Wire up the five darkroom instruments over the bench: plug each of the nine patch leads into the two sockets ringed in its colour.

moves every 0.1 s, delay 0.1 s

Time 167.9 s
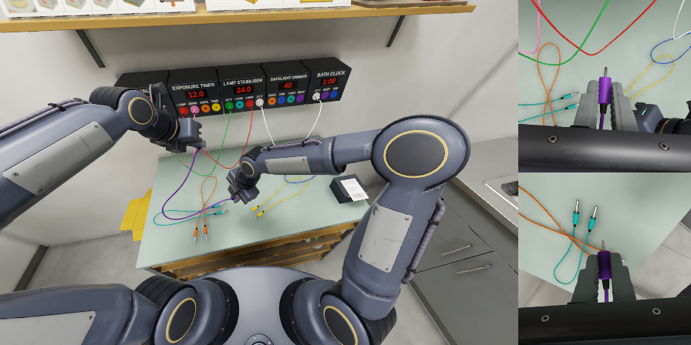C550 R483635333467594510564530430012e560540291 L460587348524580555597477492012e420536242 E500550

R544475507511484494500e532493475 L529509497500498497500
R543475509512485495500e529494472 L528508497500498498500
R542473511512485496500 L527508496500498498500
R540473511512485497500 L526508497500498498500
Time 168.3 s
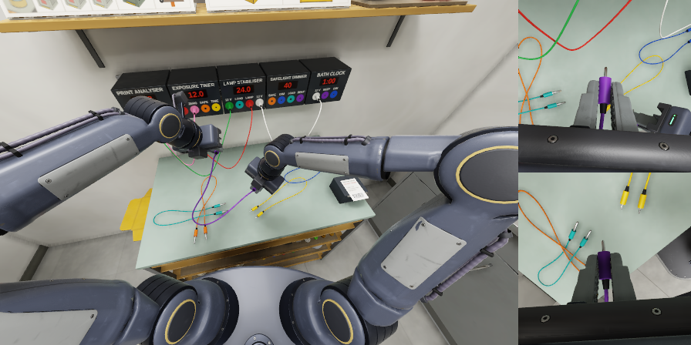C550 R501625337470594519580535452012e573537279 L472591347525580555596473495012e421536246 E500550

R539473512512485497500 L525508498500498498500
R539473513513485498500 L526508499500497497500
R538473515514486500500 L527508501500497497500
R538472517515487501500 L528508503500498497500
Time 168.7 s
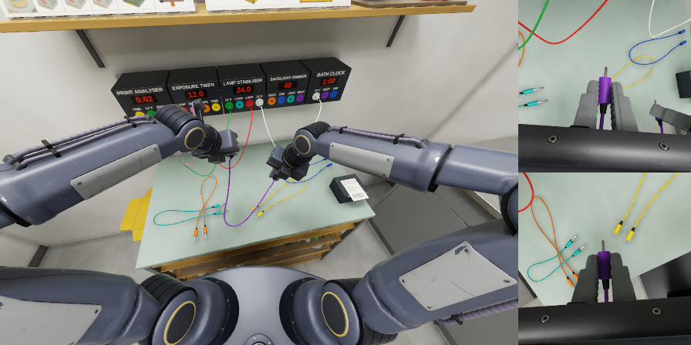C550 R517614343467590529588540477012e580536265 L483595347525579556595470499012e423535252 E500550

R536471520516488502500 L528507507500498497500
R526472525517492503500 L527504515500499497500
R517474529518496503500 L526502522500499496500
R508479529516500504500 L521501525500499496500
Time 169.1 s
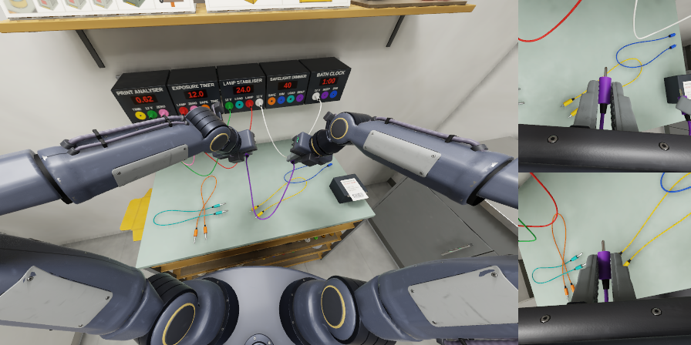C550 R529602354459579545588547498012e581536257 L494597354528578556594466501012e427534263 E500550

R502485524513503504500 L515500523501500497500
R499491514 L508499514501500498500
R499496503503501501500 L502498504500500499500
R499499498501500500500
